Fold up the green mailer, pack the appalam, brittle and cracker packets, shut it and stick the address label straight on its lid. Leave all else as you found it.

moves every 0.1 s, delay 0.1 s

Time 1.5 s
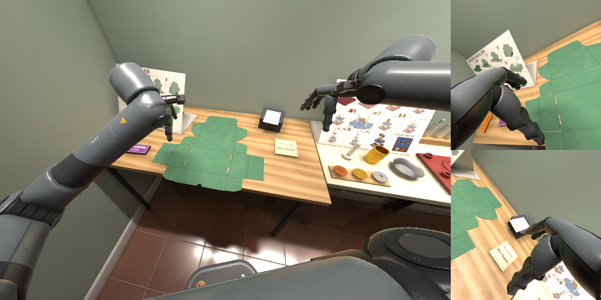C548 R578573354500600500483500599096t517487622i529606624m506607625r482607621e616510247 L454585355501600500517499401096t517513622i529394623m506393625r482393621e399580276 E490548

hold
R500497500 L500498500
R500492500e500492500 L500492500e500492500
R500484500e500483500 L500484500e500483500
R500477500e500478500 L500477500e500478500
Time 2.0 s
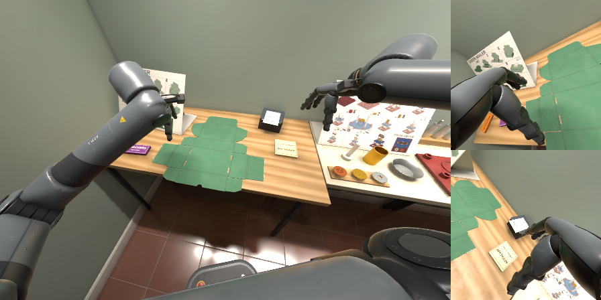C548 R578573354500600500483500599096t517487622i529606624m506607625r482607621e616512247 L454584355501600499517499401096t517513622i529394623m506393625r482393621e399581276 E490548

R500473499e500478499 L500473499e501477502
R500474500e500479499 L500474499e501477502
R500478500e500480500 L500479500e500479500
R500481500e500480500 L500480500e500480500
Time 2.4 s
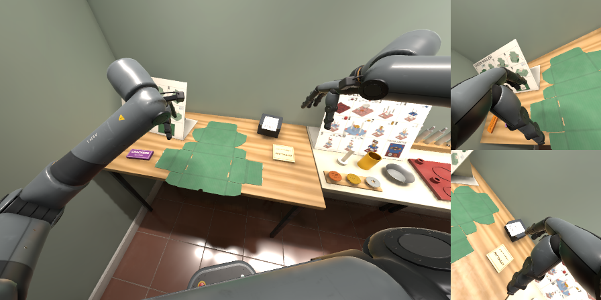C547 R578571355500600501483499599096t517487622i529606624m506607625r482607621e616511247 L454583355501600500517499401096t517513622i529394623m506393625r482393621e400581277 E490548

R500481500e500480500 L500480500e500480500
R500481500e500480500 L500480500e500480500
R500481499e500480500 L500482500e500481499
R500485499e500480501 L500486500e499482497
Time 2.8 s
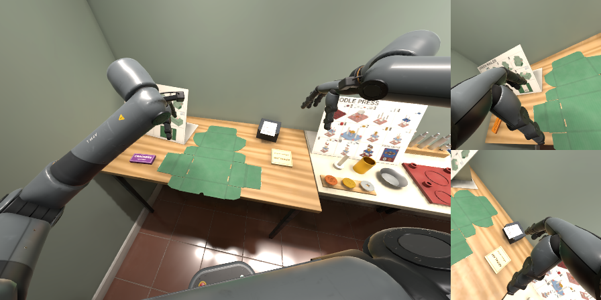C548 R578571355500600500483500599096t517487622i529606624m506607625r482607621e616511247 L454583355501600500517499401096t517513622i529394623m506393625r482393621e399581277 E490548

R500492500e500486501 L500493500e499489497
hold
hold
L500499500
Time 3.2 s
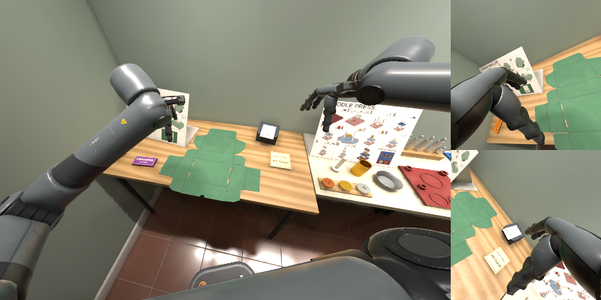C548 R578573354500600500483500599096t517487622i529606623m506607625r482607621e616510247 L454585355501600499517499401096t517513622i529394623m506393625r482393621e399581276 E490548

hold
hold
B500500493
B500500479
B500500461
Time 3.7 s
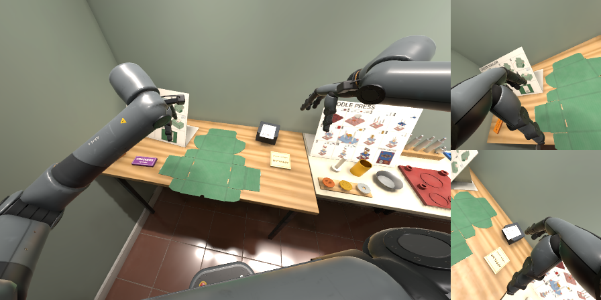C547 R578573354500600500483500599096t517487622i529606623m506607625r482607621e616510247 L454585355501600500517499401096t517513622i529394623m506393625r482393621e399580276 E490548

R502500499 L503499500 B500500446
R504501499 L504499500 B500500436
R503500499 B500500431
B500500433
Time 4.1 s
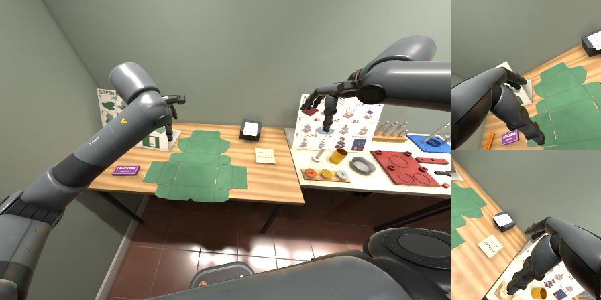C548 R579573354500600500483500599096t517487622i529606623m506607625r482607621e616510247 L455585355501600499517499401096t517513622i529394623m506393625r482393621e400580276 E490548

B500500439
B500500449
B500500463
R498500500 L499500500 B500500480
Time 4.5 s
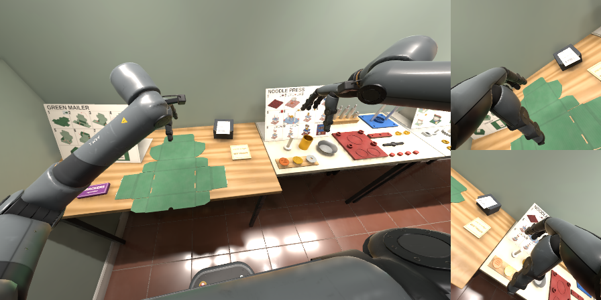C547 R579573354500600500483500599096t517487622i529606623m506607625r482607621e616510246 L455585355501600499517499401096t517513622i529394623m506393625r482393621e400580278 E490548

L498500500
R497500501 L497500500
hold
hold
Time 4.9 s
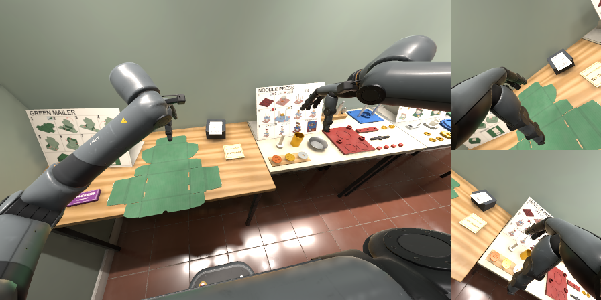C548 R578573355500600500483500599096t517487622i529606623m506607625r482607621e616510248 L454585355501600499517499401096t517513622i529394623m506393625r482393621e399580276 E490548

hold
hold
Lt505497501i500498499m500499500
Lt534477502i501491496m500492499r500497499
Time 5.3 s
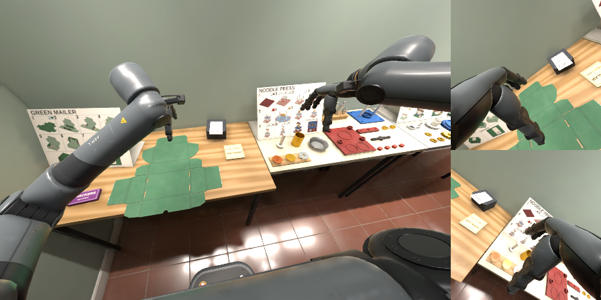C548 R578573355500600500483500599096t517487622i529606623m506607625r482607621e615511248 L454585355501600499517499401096t517513622i529394623m506393625r482393621e399580276 E490548

Lt557447490i503475486m500481496r499488495
Lt551421469i504467476m500464484r498476488
Lt514413455i503474478m500466480r497474484
Lt485436463m500481487r498478483
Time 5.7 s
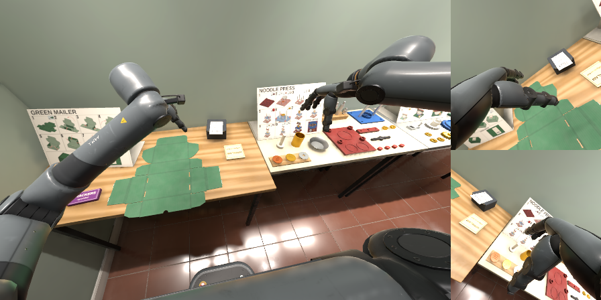C548 R578573355500600500483500599096t517487622i529606623m506607625r482607621e616510248 L454585355501600499517499401066t582447603i532366606m506362615r480374613e399580276 E490548

Lm500492492r499487488
Lt489490495i500501501m500497497
Lt498499500i498517512m500508506r500502502
Lt502503502i496541515m500532515r502520513
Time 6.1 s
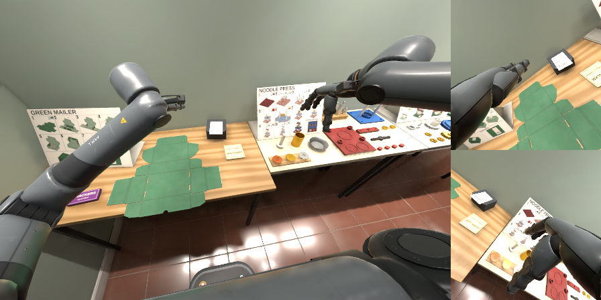C548 R578573355500600500483500599096t517487622i529606623m506607625r482607621e616510248 L454585355501600500517499401029t563400575i533360599m506349604r478357598e399580276 E490548

Lt501503502i495549506m500554511r504545515
Lt503504503i497538495m500546500r505550503
Li498519494m500528495r503539493
hold
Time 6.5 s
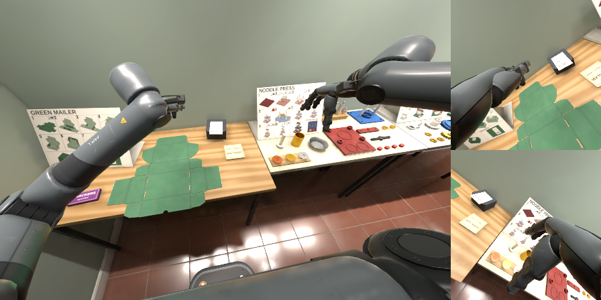C548 R578573355500600500483500599096t517487622i529606623m506607625r482607621e616510248 L454585355501600499517499401000t564403578i528411609m506402617r483402613e399580276 E490548

Lt501501501i500503498m500507497r501507497
Lm500504497
Rt505503501i500503499 Li500501499r500501500
Rt534523502i501509496m500508499r500503499
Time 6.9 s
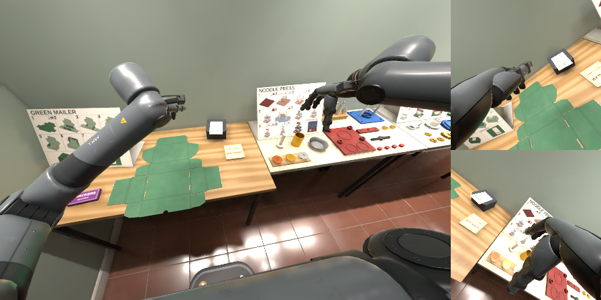C548 R578573355500600500483500599096t517487622i529606623m506607625r482607621e616510248 L454585355501600499517499401000t567405580i527419605m506415611r484421605e399580276 E490548

Rt557553490i503524486m500520496r499512495
Rt551579469i504531477m500537484r498524488
Rt514587455i503527477m500534480r497526484
Rt485564463i502514486m500517488r498523483
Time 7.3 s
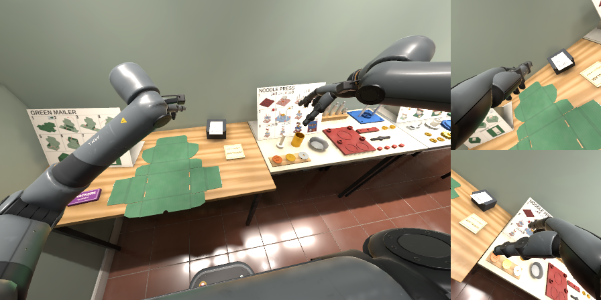C548 R578573355500600500483500599075t576538612i532629611m506631619r481620616e616511248 L454585355501600499517499401000t567405580i527419605m506415611r484421605e399580276 E490548

Rm500509491r499513488
Rt487510496i500499500m500503496
Rt495498506i499491508m500479515r501494505
Rt493489513i498482516m500421518r505447522
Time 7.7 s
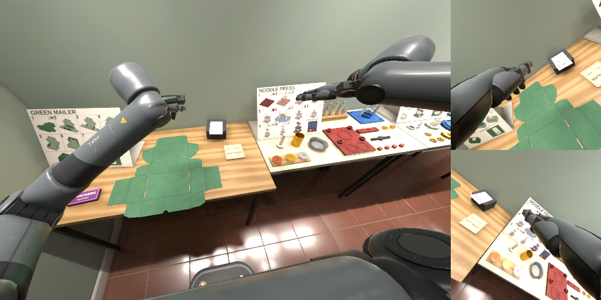C548 R578573355500600500483500599029t562601576i533642598m506651603r478643599e616511248 L454585355501600499517499401000t567405580i527419605m506415611r484421605e399580276 E490548

Rt485483516i497477518m500395480r509404499
Rt477482513i498482512m500423443r507411457
Rt483488506m500470451r503453444
Ri499492504
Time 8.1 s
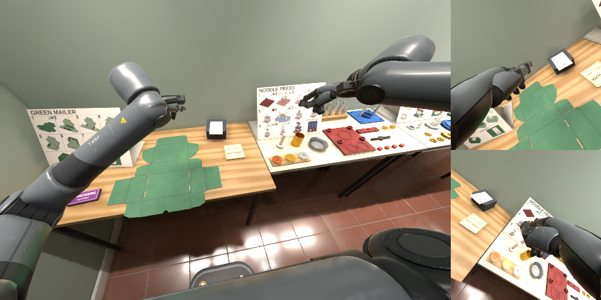C548 R578573355500600500483500599000t546585593i530618617m506543590r487546597e616510248 L454585355501600499517499401000t567405580i527419605m506415611r484421605e399580276 E490548

Rt496496501m500500493
Rt498498501m500501495r500501494
Rm500501496 L498502500
Rt499500500 L491508502499501499500
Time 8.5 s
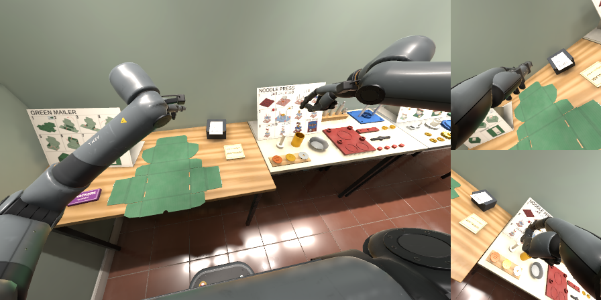C548 R578573355500600500483500599000t536577595i530610621m506540566r487537561e616510248 L454585355501600500517499401000t567405580i527419605m506415611r484421605e399580276 E490548

L478520505497502499500
Rt500500499 L461533506495503498500
L445545505494504497500
L432553500495504497500
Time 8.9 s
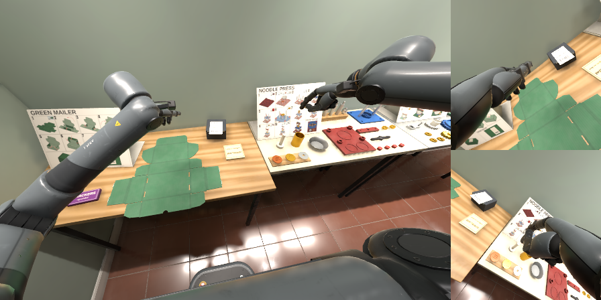C548 R578573355500600500483500599000t535577595i530610621m506540565r487538560e615510248 L445593357502600495514495401000t567405580i527419605m506415611r484421605e395583270 E490548

L423557494497504498500
L419556486499504499500
L420550480500503501500
L426541477501502503500
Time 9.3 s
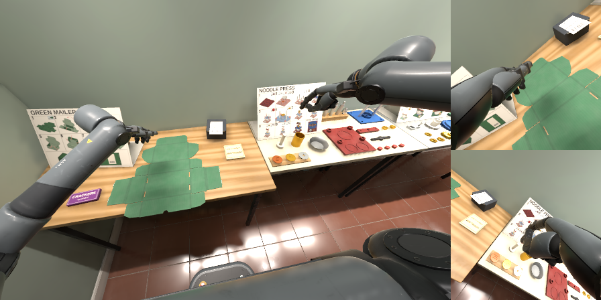C548 R578573355500600500483500599000t536577594i530610621m506540565r487538560e616510247 L414617354506599489507489401000t567405580i527419605m506415611r484421605e387586250 E490548

L438532477502501503500
L455522481501501503500
L474511489501500503500
L490504496
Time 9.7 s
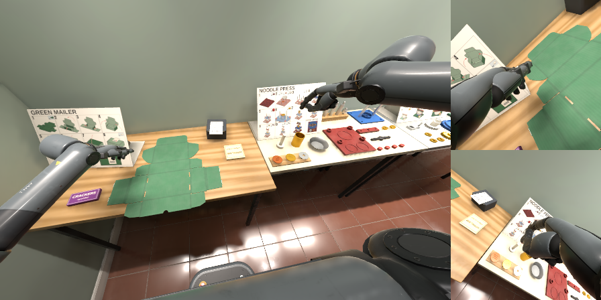C547 R578573355500600500483500599000t536577594i530610621m506540565r487538560e616511248 L386632345502600491505491401000t567405580i527419605m506415611r484421605e382585236 E490548

hold
hold
hold
hold
